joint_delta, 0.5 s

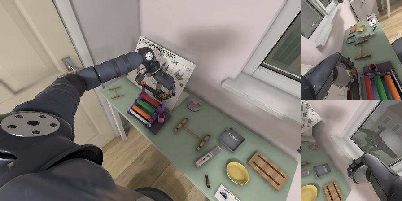R joints 42 86 -55 137 32 -43 59, 468 -269 288, 33 8 -94, 91 25 33, 0, tips 17 44 123, 24 54 125, 6 50 125, -10 42 60, -22 40 54. L joints 47 49 -49 86 92 -72 -55, 537 235 164, 0 2 -100, -20 98 2, 15, tips 15 -33 123, 23 -60 124, 7 -65 125, -10 -43 56, -22 -42 50. Torso joints 798. Base. Head 33 51. Camera 114 41 703, 52 34 -78, 54 -84 0

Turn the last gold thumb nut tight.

R500500500500500500500501t500502499i499498499m501499499r500500500l500500499 L502499500498501496496509t500505500i500495500m500495500r500500500l500500500 E499500
